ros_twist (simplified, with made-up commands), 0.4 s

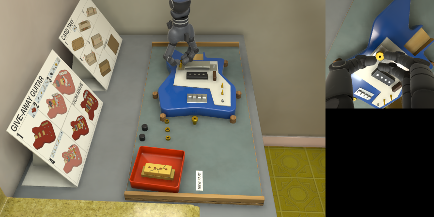R 875 -371 84, -1 0 -100, -62 -78 1, 8, tips 0 -19 159, 15 18 162, -15 6 158. Base. Camera 490 762 911, 29 -68 -67, -93 -35 -5

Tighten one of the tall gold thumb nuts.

twist: {linear: {x: 0.011, y: 0.007, z: -0.003}, angular: {x: -0.02, y: -0.01, z: -1.86}}
gripper: {position: 0.000}
thumb: {thumb_x: 0.000, thumb_y: 0.000, thumb_z: 0.000}
index: {index_x: 0.000, index_y: 0.000, index_z: 0.000}
middle: {middle_x: 0.000, middle_y: 0.000, middle_z: 0.000}
cmd_vel: {linear: {x: 0.000, y: 0.000}, angular: {z: 0.000}}
